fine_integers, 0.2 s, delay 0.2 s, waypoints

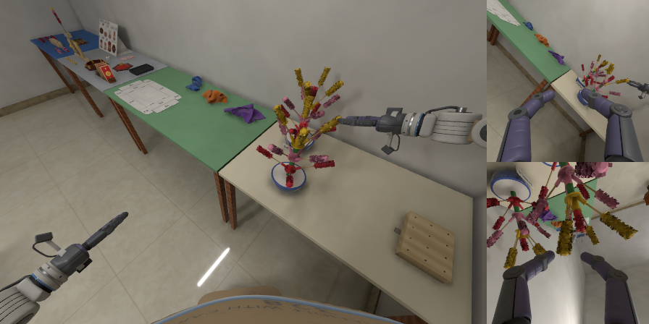R 548 -385 408, 73 56 -39, -48 83 29, 41, tips 0 -29 146, 0 28 147. L 348 312 273, 83 -53 -16, -28 -65 70, 41, tips 0 29 146, 0 -29 147. Base. Head -6 49. Camera 92 -8 764, 66 -7 -75, -10 -99 0
54791,-38456,40832,-3350,20024,6234,4079,0,-2904,14578,0,2835,14661,34761,31216,27292,19079,2221,12704,4137,0,2927,14641,0,-2870,14693,0,0,0,-1003,8489

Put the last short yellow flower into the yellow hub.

48479,-43364,44371,-3385,20058,6432,4137,0,-2911,14572,0,2933,14669,34764,31174,27304,19161,2185,12668,4104,0,2925,14646,0,-2859,14699,-50,0,15,-1018,8500
